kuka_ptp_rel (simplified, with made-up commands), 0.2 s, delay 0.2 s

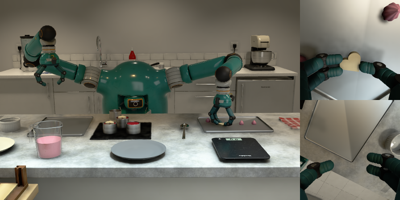R joints 153 102 -91 106 119 -113 96, 398 -362 191, 1 1 -100, 57 -82 0, 55, tips 0 -36 135, 12 36 135, -12 36 135. L joints 140 103 -113 105 -74 83 65, 463 425 6, 1 0 -100, 77 64 0, 26, tips 0 23 129, 12 -20 131, -12 -19 131. Torso joints 374. Base. Camera 2003 127 448, -98 -2 -21, -2 100 -1

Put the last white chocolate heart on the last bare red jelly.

L: PTP_REL {A1 1.37, A2 -0.56, A3 1.95, A4 -0.88, A5 1.07, A6 3.15, A7 -2.50}
L: GRIP(22.3)
